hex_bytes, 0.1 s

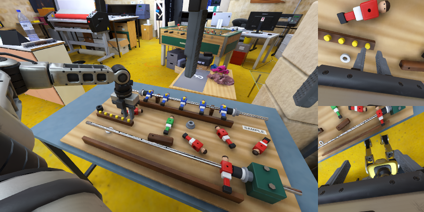R 96 66 134, 0 100 0, 84 0 -54, 110. L -143 402 422, 0 100 -1, 93 0 -36, 26. Base. Head 33 39. Camera 483, 0 63 78, 100 0 0

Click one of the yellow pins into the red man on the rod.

8008008008008008000008007F4856800800800C40800800800800800
